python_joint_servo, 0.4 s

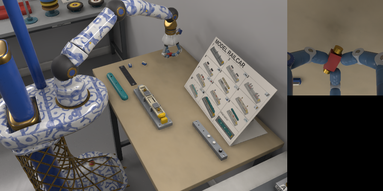R joints -22 58 -18 59 17 64 101, 653 146 50, 1 0 -100, -10 -100 0, 22, tips 0 -20 133, 15 9 132, -16 10 132. Torso joints 581. Base. Camera -9 -1011 950, 29 68 -67, 91 -42 -3
arm.servo_j([-0.392, 1.016, -0.309, 1.038, 0.289, 1.119, 1.765])
arm.gripper.move(0.022)
arm.move_thumb(0.000, -0.020, 0.133)
arm.move_index(0.015, 0.009, 0.132)
arm.move_middle(-0.016, 0.010, 0.132)
torso.move(0.581)
base.move(0.000, 0.000, 0.000)

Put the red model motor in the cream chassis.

arm.servo_j([-0.309, 0.727, -0.252, 1.443, 0.206, 0.984, 1.316])
arm.gripper.move(0.007)
arm.move_thumb(0.000, -0.016, 0.130)
arm.move_index(0.014, 0.006, 0.131)
arm.move_middle(-0.014, 0.005, 0.130)
